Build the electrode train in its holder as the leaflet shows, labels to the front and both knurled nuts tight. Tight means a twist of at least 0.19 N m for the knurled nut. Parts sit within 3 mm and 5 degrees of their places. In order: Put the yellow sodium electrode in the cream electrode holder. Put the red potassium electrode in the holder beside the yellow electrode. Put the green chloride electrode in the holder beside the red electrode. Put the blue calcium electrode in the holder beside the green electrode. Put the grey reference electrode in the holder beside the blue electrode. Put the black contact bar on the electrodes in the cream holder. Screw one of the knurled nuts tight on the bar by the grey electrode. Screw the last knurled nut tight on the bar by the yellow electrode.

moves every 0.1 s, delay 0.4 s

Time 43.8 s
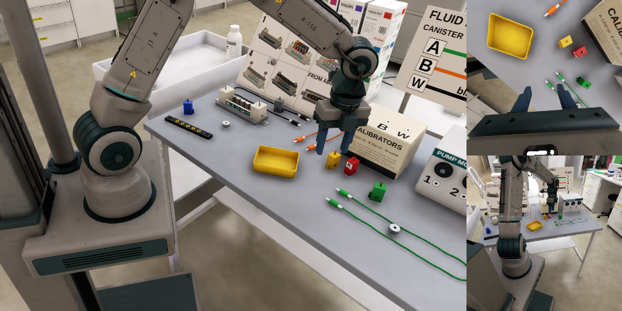C539 R569627420500600500596500529052e490531420

R506518509
R501510501501499499500
hold
hold
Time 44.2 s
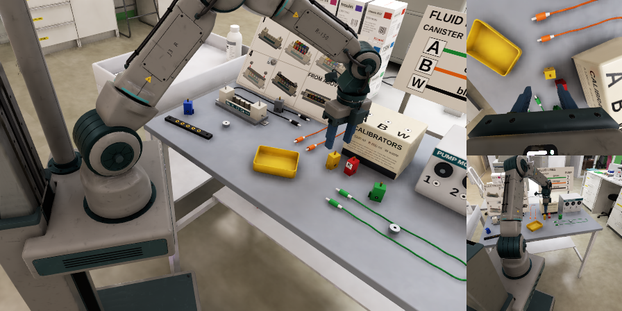C539 R578637436499600499586501551052e499541427

hold
hold
R500505501
R500512502
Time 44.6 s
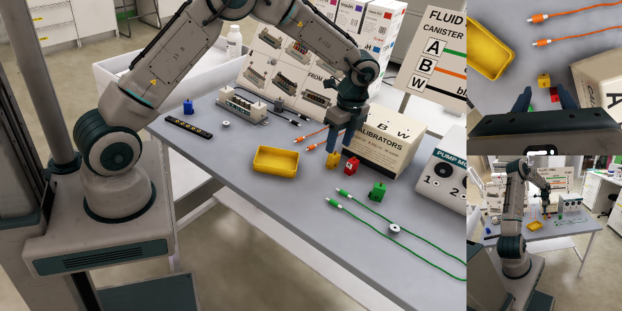C539 R578640437500600500585500552052e500542427

R499518502499499500500
R499520501
R499518501
R500514500
R500508500
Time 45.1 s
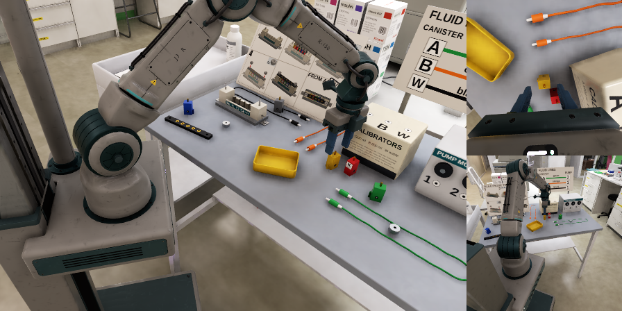C539 R578644437500600500585500553052e501544428

hold
hold
R500500500500500500460
R500500500500500500460
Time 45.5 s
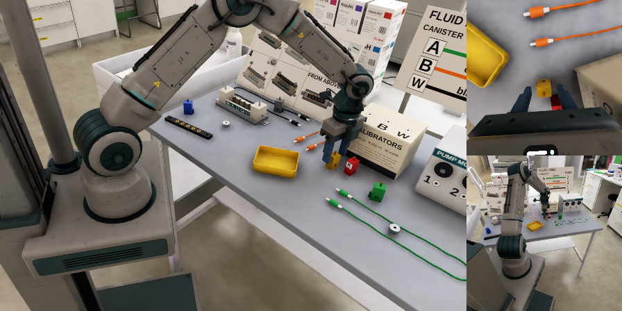C539 R578650438500600499585500553052e503546429

R500500500500500500460
R499499500500500500473
hold
R500500500
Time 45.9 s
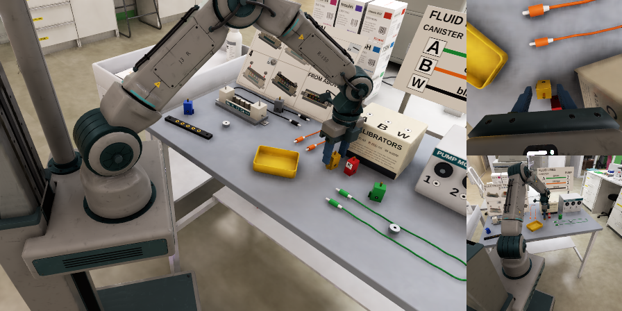C539 R578651438500600499585500553027e503546429

hold
hold
hold
R500491500e497497502
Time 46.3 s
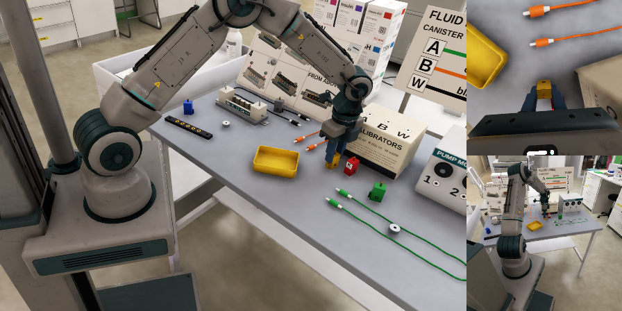C539 R578651438500600499585500553027e503546429

R500482500e494493501
R500473500e491489498
R500467499e490488495
R500464501501501500500e489488495
R498465503500503500500
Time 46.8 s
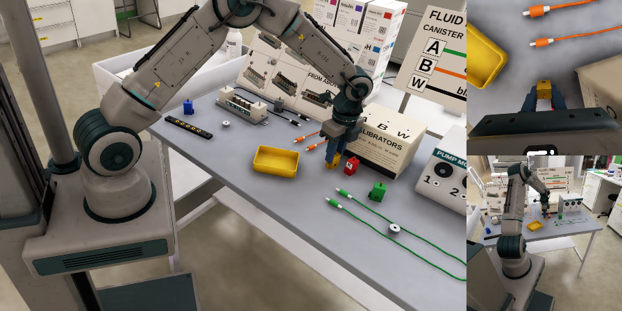C539 R578648438500600499585500553027e502545429

R493468509500508500500
R487472516500515500500
R477482527500527500500
R469493537500538501500
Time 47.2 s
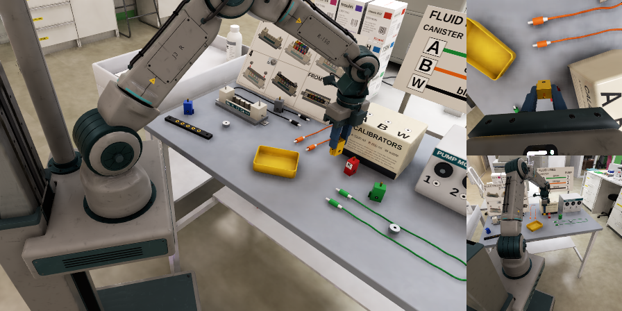C539 R578634438500600500586500552027e497539427

R463500545500544501500e470494527
R460502547500547500500e467496529
R459502548500549500500e466498527
R459502548500550500500e467501526
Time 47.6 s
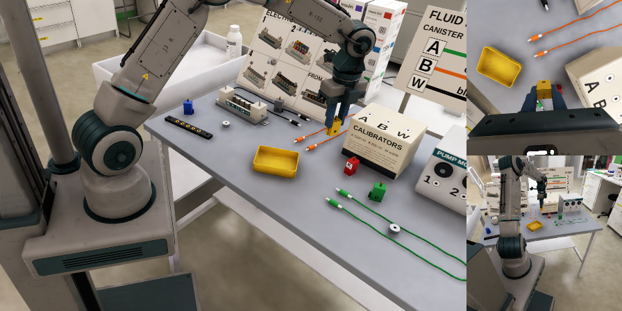C539 R568624449500600500599500515027e487535432

R460502548500549501500e468503526
R460503548500549501500e468505526
R460503547500549500500e467507525
R460502547500549500500e466509524
